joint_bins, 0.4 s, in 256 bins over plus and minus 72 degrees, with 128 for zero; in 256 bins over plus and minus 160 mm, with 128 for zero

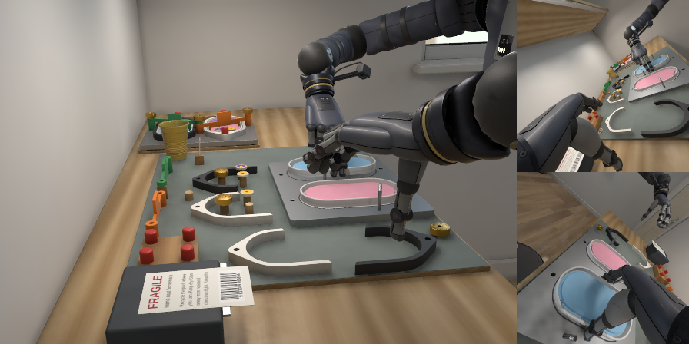R joints 68 42 -80 108 91 -57 -32, 448 -57 44, 0 0 -100, 0 100 0, 91, tips 15 -9 124, 23 98 127, 6 96 125, -10 43 56, -22 42 51. L joints 39 76 -37 87 135 -62 -71, 519 369 149, 19 -36 -91, -43 81 -41, 96, tips 15 12 123, 21 -106 124, 4 -106 125, -13 -107 122, -28 -104 102. Torso joints 639. Base. Camera 682 869 360, -8 -94 -33, -99 10 -3

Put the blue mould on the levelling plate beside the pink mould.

127 128 127 128 126 129 129 201 128 128 128 128 128 128 128 128 128 128 128 128 128 128 128 128 128 128 128 128 128 128 255 128 128 128 128 128 128 128 128 128 128 128 128 128 128 128 128 128 128 128
